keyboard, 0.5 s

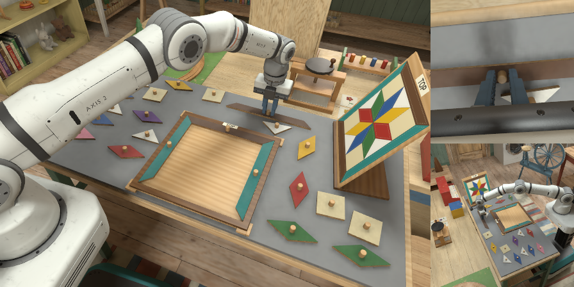R 184 644 770, 0 100 0, 92 0 -39, 18. Camera 680, 0 72 69, 100 -1 0

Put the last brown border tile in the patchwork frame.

> x7
